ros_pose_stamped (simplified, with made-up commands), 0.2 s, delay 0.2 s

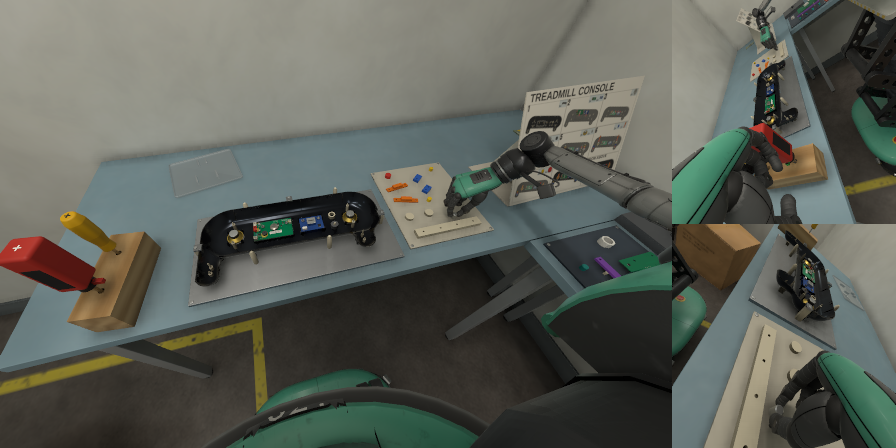R 449 -460 21, 1 0 -100, 26 97 0, 1, tips 15 35 124, 16 58 126, 6 44 71, -10 40 63, -21 39 57. L 342 460 223, -1 0 -100, -26 97 0, 16, tips 17 -25 107, 17 -68 108, 6 -43 74, -10 -41 66, -21 -39 59. Base. Head -15 47. Camera 117 -20 515, 59 -18 -79, -25 -97 2
right_pose: {position: {x: 0.4486, y: -0.4597, z: 0.0213}, orientation: {x: 0.129, y: 0.992, z: 0.002, w: 0.003}}
right_gripper: {position: 0.0010}
right_thumb: {thumb_x: 0.0152, thumb_y: 0.0351, thumb_z: 0.1244}
right_index: {index_x: 0.0161, index_y: 0.0583, index_z: 0.1257}
right_middle: {middle_x: 0.0061, middle_y: 0.0439, middle_z: 0.0714}
right_ring: {ring_x: -0.0097, ring_y: 0.0399, ring_z: 0.0633}
right_little: {little_x: -0.0210, little_y: 0.0391, little_z: 0.0568}
left_pose: {position: {x: 0.3418, y: 0.4596, z: 0.2226}, orientation: {x: 0.129, y: -0.992, z: 0.001, w: 0.004}}
left_gripper: {position: 0.0156}
left_thumb: {thumb_x: 0.0171, thumb_y: -0.0252, thumb_z: 0.1068}
left_index: {index_x: 0.0171, index_y: -0.0684, index_z: 0.1076}
left_middle: {middle_x: 0.0062, middle_y: -0.0433, middle_z: 0.0737}
left_ring: {ring_x: -0.0097, ring_y: -0.0406, ring_z: 0.0663}
left_little: {little_x: -0.0209, little_y: -0.0387, little_z: 0.0594}
base: {forward: 0.0000, left: 0.0000, turn_left: 0.000}
head: {pan: -0.258, tilt: 0.815}

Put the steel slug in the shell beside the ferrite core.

right_pose: {position: {x: 0.4487, y: -0.4598, z: 0.0402}, orientation: {x: 0.129, y: 0.992, z: 0.002, w: 0.003}}
right_gripper: {position: 0.0002}
right_thumb: {thumb_x: 0.0161, thumb_y: 0.0404, thumb_z: 0.1233}
right_index: {index_x: 0.0161, index_y: 0.0539, index_z: 0.1240}
right_middle: {middle_x: 0.0062, middle_y: 0.0441, middle_z: 0.0674}
right_ring: {ring_x: -0.0097, ring_y: 0.0399, ring_z: 0.0609}
right_little: {little_x: -0.0210, little_y: 0.0401, little_z: 0.0548}
left_pose: {position: {x: 0.3418, y: 0.4597, z: 0.2226}, orientation: {x: 0.129, y: -0.992, z: 0.001, w: 0.004}}
left_gripper: {position: 0.0153}
left_thumb: {thumb_x: 0.0171, thumb_y: -0.0253, thumb_z: 0.1068}
left_index: {index_x: 0.0167, index_y: -0.0684, index_z: 0.1075}
left_middle: {middle_x: 0.0062, middle_y: -0.0433, middle_z: 0.0739}
left_ring: {ring_x: -0.0098, ring_y: -0.0407, ring_z: 0.0664}
left_little: {little_x: -0.0206, little_y: -0.0386, little_z: 0.0593}
